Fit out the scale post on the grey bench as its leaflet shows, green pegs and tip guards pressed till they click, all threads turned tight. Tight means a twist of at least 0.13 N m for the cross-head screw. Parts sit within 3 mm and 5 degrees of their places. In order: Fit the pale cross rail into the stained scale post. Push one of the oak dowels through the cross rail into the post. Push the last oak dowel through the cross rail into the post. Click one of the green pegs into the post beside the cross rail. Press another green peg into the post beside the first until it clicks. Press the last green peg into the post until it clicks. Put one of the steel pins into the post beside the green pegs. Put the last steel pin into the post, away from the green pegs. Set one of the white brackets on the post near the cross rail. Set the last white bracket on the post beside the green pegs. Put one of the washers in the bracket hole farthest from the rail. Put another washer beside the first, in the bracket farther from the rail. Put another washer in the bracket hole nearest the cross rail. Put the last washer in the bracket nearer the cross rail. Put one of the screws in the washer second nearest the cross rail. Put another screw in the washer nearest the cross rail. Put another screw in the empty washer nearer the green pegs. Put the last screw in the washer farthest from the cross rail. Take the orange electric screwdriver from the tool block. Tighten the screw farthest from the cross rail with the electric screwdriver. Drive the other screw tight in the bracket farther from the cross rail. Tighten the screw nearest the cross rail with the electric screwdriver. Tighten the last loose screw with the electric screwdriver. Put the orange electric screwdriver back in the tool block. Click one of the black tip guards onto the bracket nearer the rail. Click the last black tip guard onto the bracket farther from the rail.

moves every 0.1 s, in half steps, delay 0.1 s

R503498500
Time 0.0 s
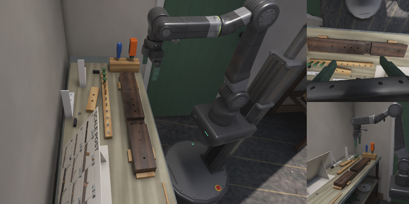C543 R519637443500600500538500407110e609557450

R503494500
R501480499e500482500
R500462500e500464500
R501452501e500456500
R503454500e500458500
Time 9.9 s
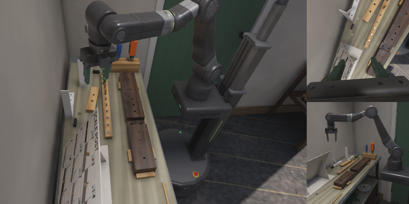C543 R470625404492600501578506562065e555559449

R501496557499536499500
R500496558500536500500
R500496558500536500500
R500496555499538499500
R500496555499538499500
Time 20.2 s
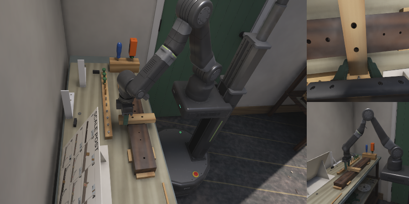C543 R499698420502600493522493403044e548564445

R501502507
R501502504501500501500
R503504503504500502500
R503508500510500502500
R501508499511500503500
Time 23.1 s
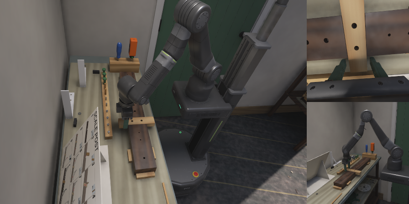C543 R499699421500600500523500403060e548565444

R458478567
R446484586
R440488594
R442490596500500500500
R442492596
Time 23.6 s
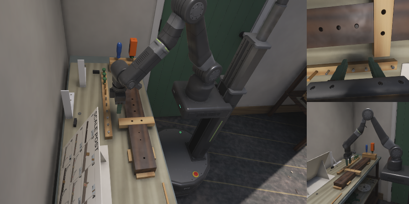C543 R487695439500600500522500403042e543564454

R442492596
R443492594
R446492592
R456494576
R469498554
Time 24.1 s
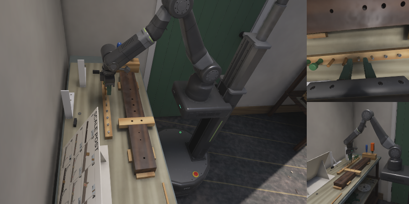C543 R471693464500600500523499403026e534566467

R485506528
R497510508
R500506500
hold
hold
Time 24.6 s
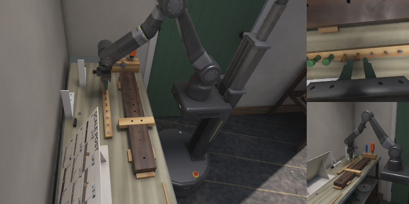C543 R467694471500600500523500403026e530568470

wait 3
R504500499
hold
R501498499
hold
hold
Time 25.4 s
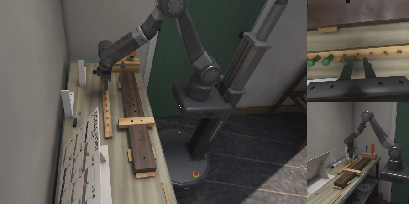C543 R467694471500600500523500403026e531568470

R503508500
R504518502
R503520500
R503516500
hold
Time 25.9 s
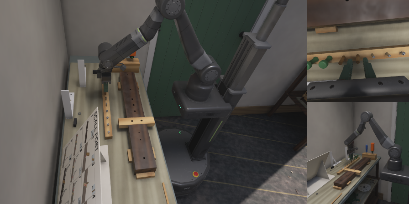C543 R467698471500600500523500403026e528570470

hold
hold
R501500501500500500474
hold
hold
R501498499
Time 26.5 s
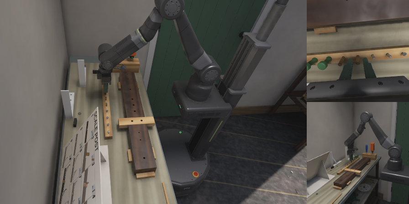C543 R467699471500600500523500403026e528570470

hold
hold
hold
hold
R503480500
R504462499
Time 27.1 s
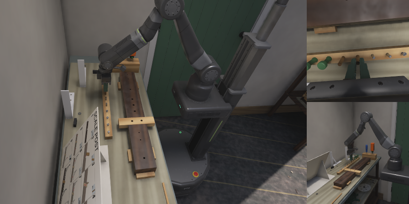C543 R467698471500600500523500403008e528570470

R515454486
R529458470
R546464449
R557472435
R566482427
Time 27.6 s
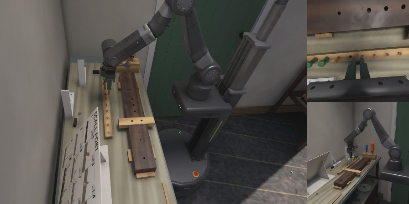C543 R474688463500600500523500403009e537563468

R569488427
R567492426
R566494424
R566496424
R566494424
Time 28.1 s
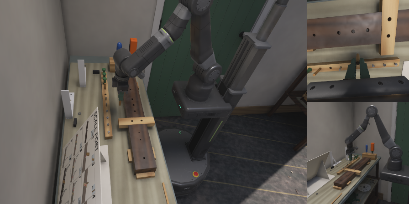C543 R492685443500600500523501403008e550558460

R563494424
R560496427
R547500442
R534502460
R518508481
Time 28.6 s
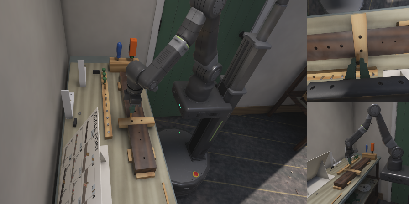C543 R507685424500600501523501403008e560556452

R506510495
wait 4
R501500501
hold
R501500504
R501500504
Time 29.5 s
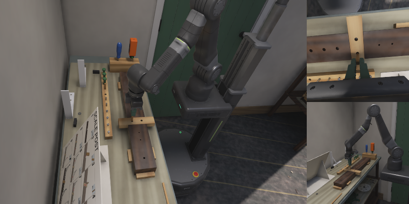C543 R508687423500600500523500403008e560556450

hold
hold
R504502502
R504504502500500497500
R504504502
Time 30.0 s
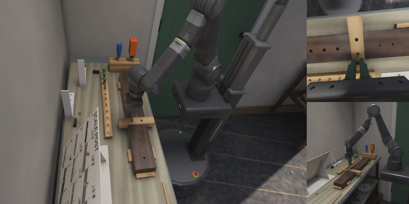C543 R508687423501600500523500403008e559557450

R501504501
R501504501
R501504501
R501506501
R501510501
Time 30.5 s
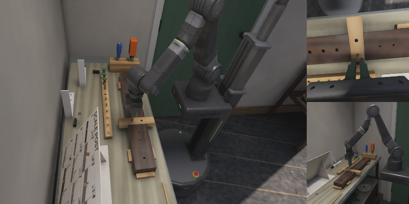C543 R508689423502600500523500403008e559557449

hold
hold
hold
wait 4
R501510504
R500522503
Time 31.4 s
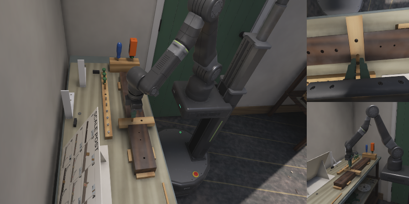C543 R508690423501600500523500403008e558558448

R501522501
R501516501
R501514501
R501514501
R501516501
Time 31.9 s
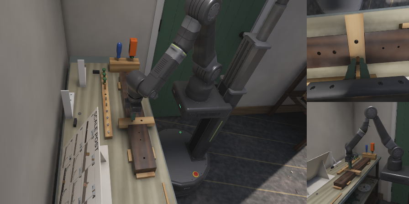C543 R508696423502600500523500403008e555561445

R501516501
R501512501
R501508501
hold
hold
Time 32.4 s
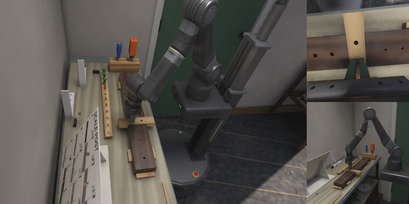C543 R508699423501600500523500403008e553562444

R501500501500500500517
hold
hold
hold
R501500501
hold
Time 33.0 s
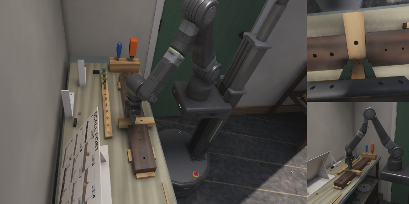C543 R508699423502600500523500403025e553562444

hold
hold
R501484501
R500472506
R487464524
R472466546
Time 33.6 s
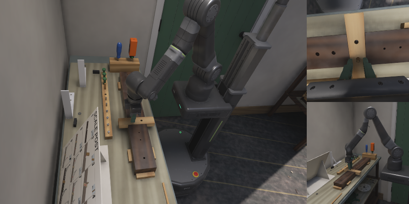C543 R507695425501600500523500403025e555560447

R455476569
R445488587
R438498594
R436502596
R435502594501500501500
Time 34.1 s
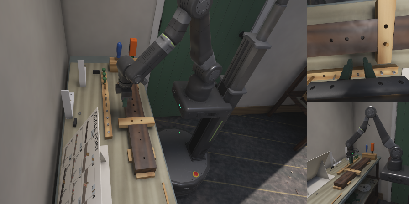C543 R492692446502600500523499403025e547560459

R433502593
R432502591500500503500
R432500591
R433500590
R435500586
